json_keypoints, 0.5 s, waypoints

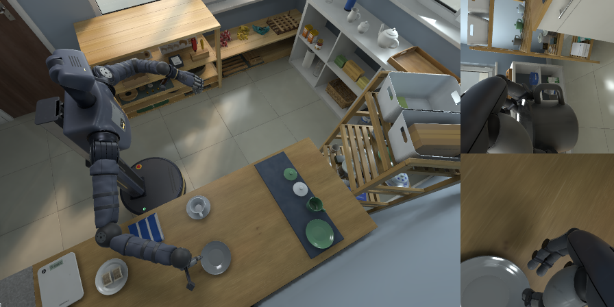R 319 -716 75, 59 7 -81, -80 -9 -59, 24, tips 15 28 124, 24 67 126, 6 66 126, -10 41 66, -22 39 59. L 546 231 179, 52 35 -78, -64 76 -9, 66, tips 16 -10 125, 21 -91 128, 4 -91 125, -13 -90 122, -27 -91 109. Base. Camera 449 -781 1201, 14 43 -89, 96 -29 1
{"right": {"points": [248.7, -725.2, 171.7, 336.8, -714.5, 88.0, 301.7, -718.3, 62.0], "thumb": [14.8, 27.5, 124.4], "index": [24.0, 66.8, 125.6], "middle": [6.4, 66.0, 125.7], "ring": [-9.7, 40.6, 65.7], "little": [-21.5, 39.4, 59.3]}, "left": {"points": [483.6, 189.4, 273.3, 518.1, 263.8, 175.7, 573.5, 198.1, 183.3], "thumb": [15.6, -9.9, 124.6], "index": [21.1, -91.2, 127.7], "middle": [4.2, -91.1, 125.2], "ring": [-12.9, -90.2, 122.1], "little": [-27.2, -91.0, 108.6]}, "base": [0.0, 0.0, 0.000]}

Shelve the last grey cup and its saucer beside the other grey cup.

{"right": {"points": [250.1, -746.6, 167.2, 332.1, -738.3, 77.2, 294.5, -742.2, 53.6], "thumb": [14.8, 27.9, 123.9], "index": [24.0, 67.2, 125.2], "ring": [-9.8, 40.6, 65.8], "little": [-21.2, 39.3, 58.7]}, "left": {"points": [482.3, 190.1, 273.8, 521.7, 258.9, 176.9, 567.5, 204.5, 183.1], "thumb": [14.2, -28.9, 122.6], "index": [20.7, -89.3, 127.9], "middle": [4.1, -79.2, 124.5], "ring": [-12.1, -86.3, 121.3], "little": [-27.5, -92.4, 108.0]}, "base": [0.1, 0.0, -0.001]}
